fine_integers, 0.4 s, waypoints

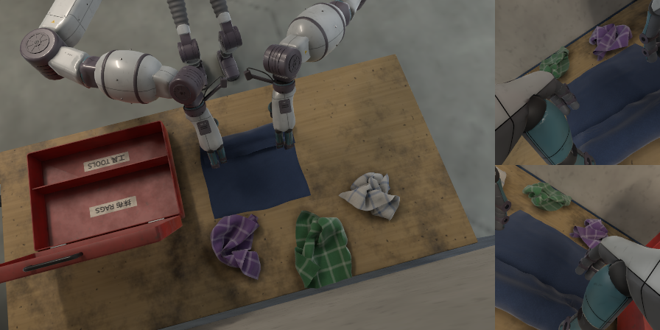R 834 -112 897, -5 5 -100, 100 -6 -5, 87, tips 22 4 154, 30 111 155, 6 112 155. L 844 93 897, -5 -4 -100, -100 8 4, 87, tips 21 -4 153, 30 -111 155, 6 -111 155. Base. Camera 1272 -104 2020, -29 6 -96, 30 95 -4
83441,-11248,89738,-22400,-20999,-18,8710,2165,406,15361,3008,11137,15481,580,11175,15452,84355,9279,89656,20889,-22583,-1,8667,2106,-437,15295,2976,-11145,15455,553,-11145,15469,0,0,0

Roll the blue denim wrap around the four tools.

82183,-9432,87627,-22069,-21066,-1224,8732,2170,370,15358,3003,11088,15478,585,11130,15454,82572,7808,87586,20915,-22162,1165,8698,2116,-386,15293,2971,-11175,15452,558,-11176,15470,-8,1,0
